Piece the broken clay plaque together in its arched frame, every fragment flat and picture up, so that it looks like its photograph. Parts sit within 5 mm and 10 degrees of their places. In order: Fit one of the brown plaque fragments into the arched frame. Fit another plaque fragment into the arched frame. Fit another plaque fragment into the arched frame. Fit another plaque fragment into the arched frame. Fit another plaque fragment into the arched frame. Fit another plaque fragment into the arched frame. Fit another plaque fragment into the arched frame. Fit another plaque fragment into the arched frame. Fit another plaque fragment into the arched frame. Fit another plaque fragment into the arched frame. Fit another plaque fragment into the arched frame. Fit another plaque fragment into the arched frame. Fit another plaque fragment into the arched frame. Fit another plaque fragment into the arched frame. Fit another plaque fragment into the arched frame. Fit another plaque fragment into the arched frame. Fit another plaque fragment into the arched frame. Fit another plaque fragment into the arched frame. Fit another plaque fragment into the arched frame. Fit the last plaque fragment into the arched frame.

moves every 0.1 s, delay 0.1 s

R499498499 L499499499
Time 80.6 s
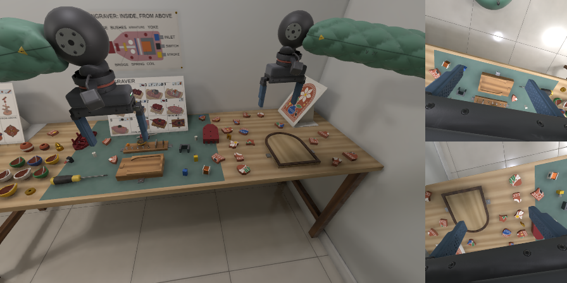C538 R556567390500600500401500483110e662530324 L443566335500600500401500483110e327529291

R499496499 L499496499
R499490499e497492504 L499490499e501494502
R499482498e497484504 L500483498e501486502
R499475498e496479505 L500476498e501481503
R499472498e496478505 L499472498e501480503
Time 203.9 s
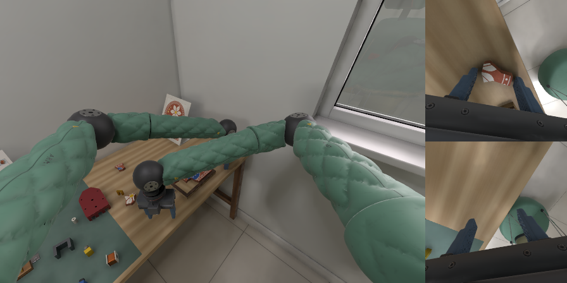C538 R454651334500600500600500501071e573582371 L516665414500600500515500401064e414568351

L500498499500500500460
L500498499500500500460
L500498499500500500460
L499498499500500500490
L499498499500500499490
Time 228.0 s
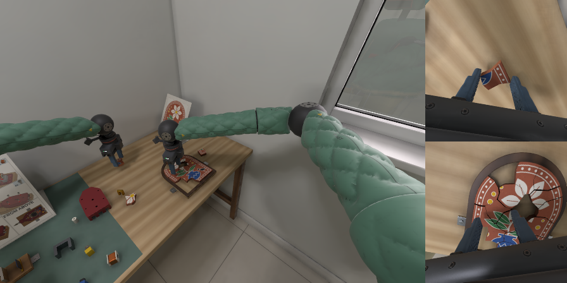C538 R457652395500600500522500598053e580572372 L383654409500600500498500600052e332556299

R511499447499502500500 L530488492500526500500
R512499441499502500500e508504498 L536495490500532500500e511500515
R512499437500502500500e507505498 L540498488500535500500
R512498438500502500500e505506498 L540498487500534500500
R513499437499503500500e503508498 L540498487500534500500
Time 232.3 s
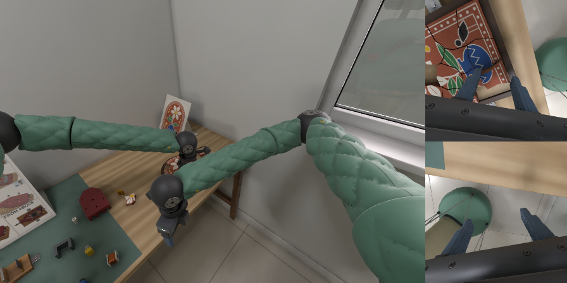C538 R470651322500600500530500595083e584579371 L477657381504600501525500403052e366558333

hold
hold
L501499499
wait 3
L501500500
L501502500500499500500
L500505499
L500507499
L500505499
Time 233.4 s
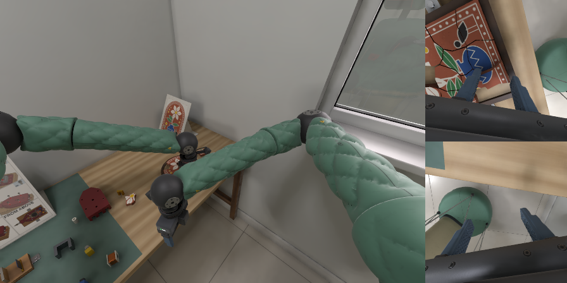C538 R470651322500600500530500595083e584579371 L477658381504600501526500403052e367559333

L501502500
L501500500
L501500499500500500510
L501499499500500500505
hold
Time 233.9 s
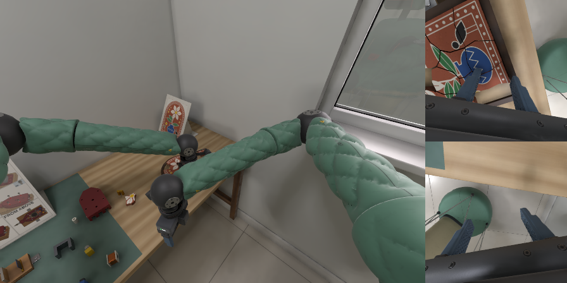C538 R470651322500600500530500595083e584579371 L478660381504600501526500403052e367560333

hold
hold
hold
hold
hold
L500491499500500501500
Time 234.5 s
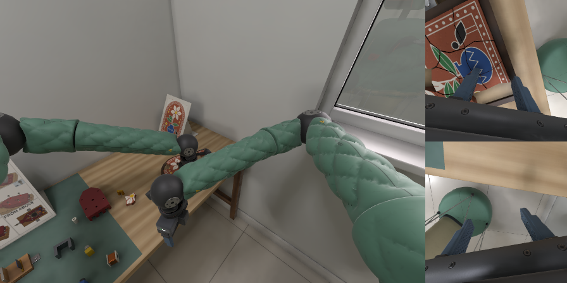C538 R470651322500600500530500595083e584579371 L478660381504600501526500403057e367561333

L499483498500500502500
Re502501500 L495478496499500503500e500487501
L487478494499500503512e494487497
L472485488e481489487
L458493482e468495477
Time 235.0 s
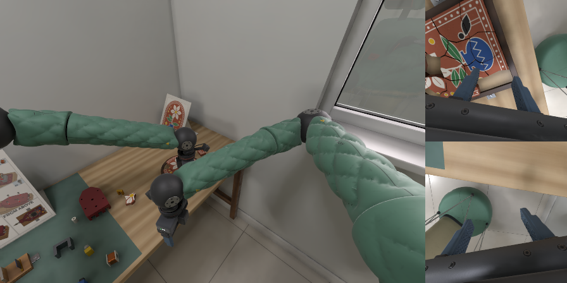C538 R470651322500600500530500595083e583578371 L474651380500600500526500403058e365554332

L444498477
L439499475
L437499473
L437499472499499501500e455499453
L438498472e457497450
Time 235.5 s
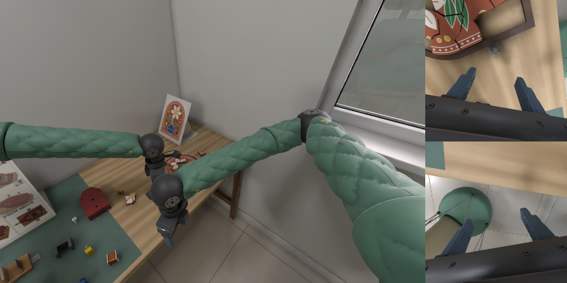C538 R470651322500600500530500595083e584578371 L444651368501600501526500403069e343552313

L440499471e460498448
L440499470e463501445
L440498471e466502443
R498499501 L440499470500499500500e468503439
R492498505 L440499468e471503436
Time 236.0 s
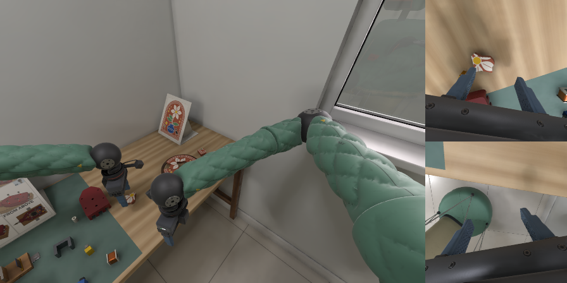C538 R470650322500600500530500595083e584578371 L411650353500600500526500404069e321550283

R480499514 L442499467e476503437
R468500523 L443499466e480506436
R457499531 L443498465e483505433
R450499535 L442499463
R448498537501500500500 L443498462500499501500
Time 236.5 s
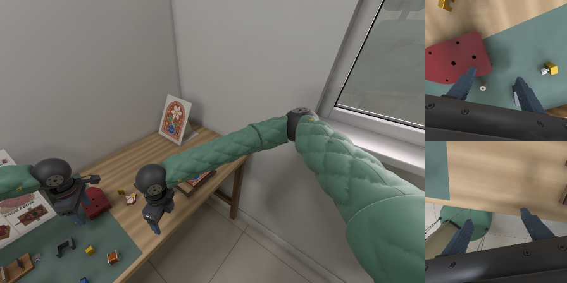C538 R455651334500600499530501595083e575578373 L381651335501600500527500404069e308553246

R449498537 L446498462
R449498537 L447498461
R448499537 L447498459
R449499536 L447499458
R455500532 L448499458e511512440
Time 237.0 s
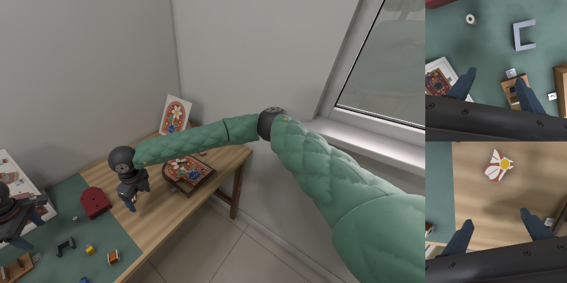C537 R428651353501600500530500595083e553577374 L352651316500600501528500404069e307558206

R467503524 L448499456499499501500
R479507515 L449498455
R492507507 L450498454
R498506503 L450498453500499500500e519509451
L451498454e519509457
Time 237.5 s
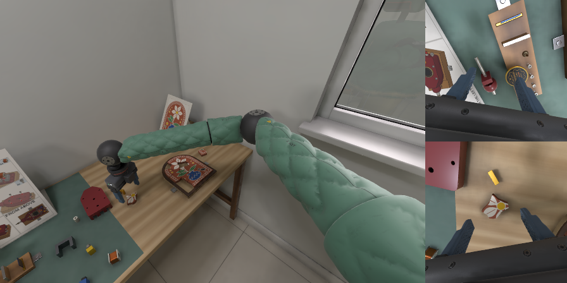C537 R415654363500600500530500595083e540579373 L325652293500600500529500404069e315564173

R501501499 L451499452e520507459
L451498452e519505465
L452498452e518503469
L455499454e515501476
L459500458e513501480
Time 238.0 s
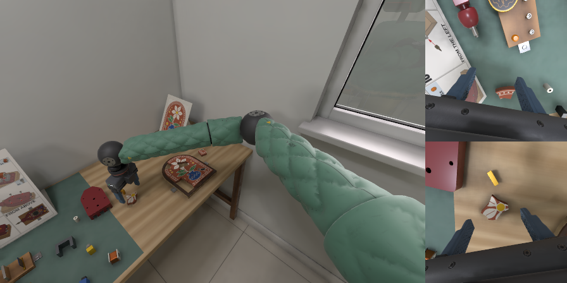C537 R415655364500600500530500595083e540580373 L299651268501600500529500404069e327568150

L470503469e507502490
L481506480500499501500
L492506491
L498505496
L501502499
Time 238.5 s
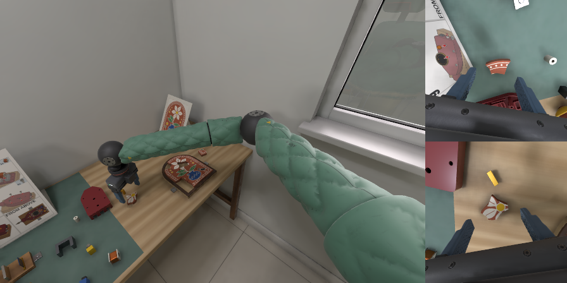C537 R415655364500600500530500595083e540580373 L287655257500600500530500405069e333568142

hold
hold
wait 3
L502498500
hold
hold
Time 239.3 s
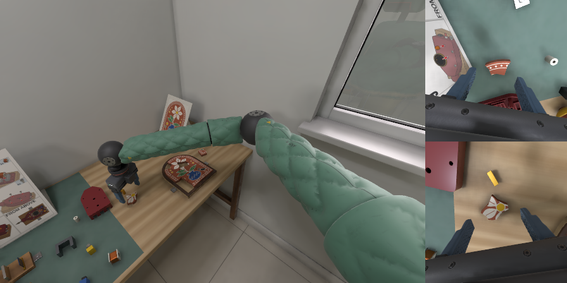C537 R415655364500600500530500595083e540580373 L287655257500600500530500405069e332568142

hold
R500504499500500500486 L501504500500501500486
R499510499 L502509500500502500500
R499513498 L502513500500503500500
R498512498 L501512500500503500500e494503509
R499511498 L501511499
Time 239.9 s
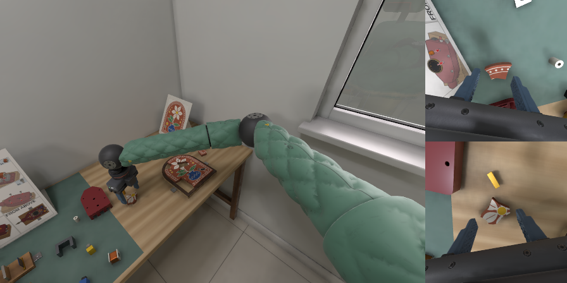C537 R414659363500600500530500595069e539582372 L287660257500600500527500404055e331567143

R500510499 L502509499
R501506499 L502506499
R501503499 L501503500
R501501499
hold
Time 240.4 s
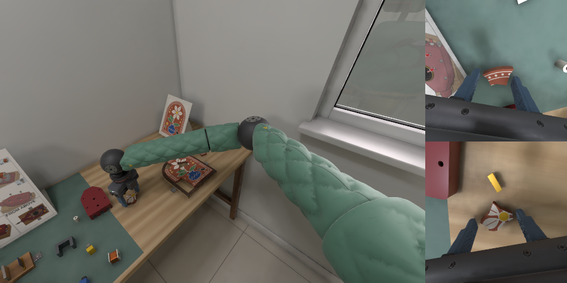C537 R414664363500600500530500595069e538584372 L288664257500600500526500404055e331568144

R501499499500499500460 L501498499500500500460
R501498499500499500460 L501498499500500500460
R501498499500500501460 L501498499500500500460
R501498499500500501460 L501498500500500500490
R501498499500500500490 L501498500500500500490
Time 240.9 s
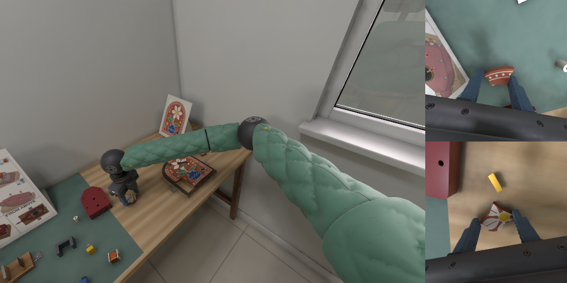C537 R414664363500600500530500596057e538585372 L288664257500600500526500404044e331568144

R501498499500500500490 L501498499500500500490
R501498499500500500490
hold
hold
R501499500
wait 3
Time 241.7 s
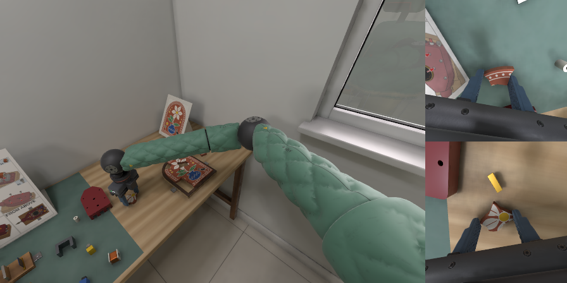C537 R414664363500600500529500596057e538585372 L288664257500600500526500404044e331568144

R501490499 L501490500
R501480499 L502480500e500502500
R502469501500499500500 L503470501
R505465503500497500500 L506466503500498500500
R513470511500489500500 L515471512500492500500e495499507
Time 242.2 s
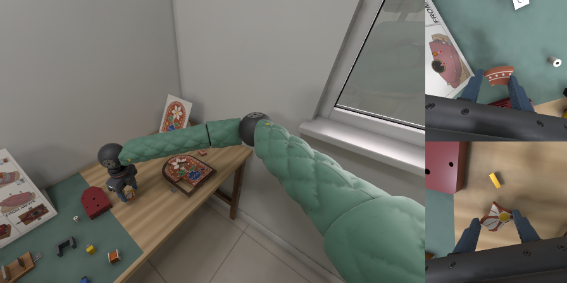C537 R414655364500600500528500596057e539581373 L288656258500600500526500404044e332568143

R523479520500481500500 L526479523500485500500e490502515
R533488532500472500500 L538487535500479500500e484502524
R538495537500466500500 L545495542500474500500e479500533
R541498540500463500500 L549498546500472500500e476500540
R542499539500463500500 L549498546500472500500e475497543
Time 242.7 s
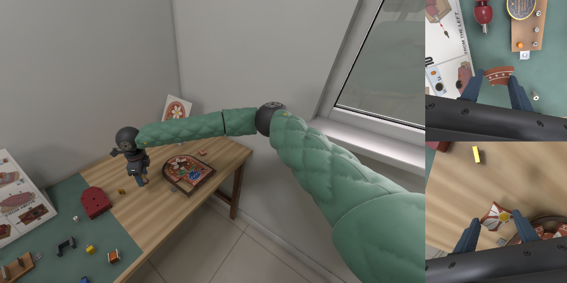C537 R428648378500600500484500599057e552573375 L304649273500600500558500418044e327568149

R543499539500463500500 L550498545501471500500e475495548
R543497540500462500500 L550498545501471500500e475492551
R541497540500463500500 L549499544500472499500e476493557
R542498541500462500500 L550498546500471499500e476490565
R538503535500466500500 L549498545501471500500e479487567
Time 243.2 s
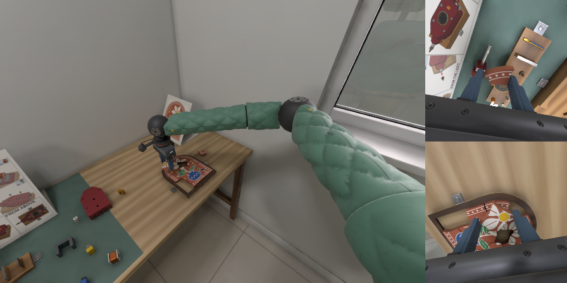C537 R450648399500600500425500567057e571569375 L330649297500600499591500458044e315566172

R533507530501471500500 L549498545501472500500
R523511521501479500500 L548497545501472500500
R515515512500487499500 L550498546500471500500
R506514504 L549499545500471500500
R502509501501499500500 L550498546501471499500
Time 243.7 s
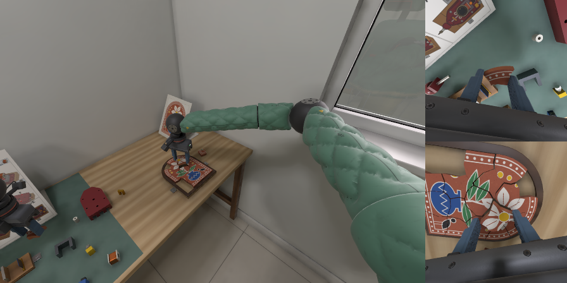C538 R462655411501600500405501532057e580570374 L355649321499600499600501508044e306558206

L550498545501471499500
R501499498 L549497544501472500500e508487580
L550497545500471500500e513486583
L549497545500471500500e518491580
L550498546500471500500e522495578
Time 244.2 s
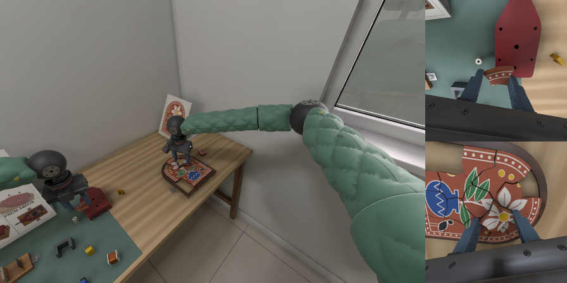C538 R462656410500600500405500532057e580571373 L380648345500600500582500557044e308550246

L549499545501472500500e525497573
L543497540501475500500e524497561
R501498498500499500500 L537497533501478500500e524500553
L525497522500485500500
L514498510500493500500
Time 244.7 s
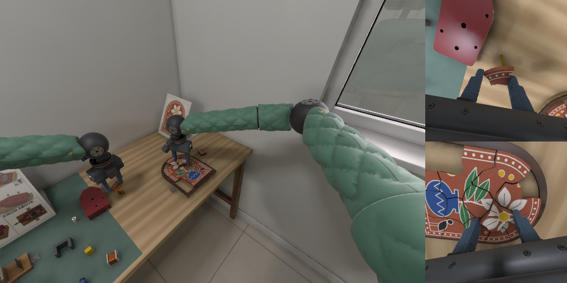C538 R462656409500600500405500532057e580571372 L402648365500600500550500587044e319547278

L505499503501497500500
hold
hold
hold
R501499500
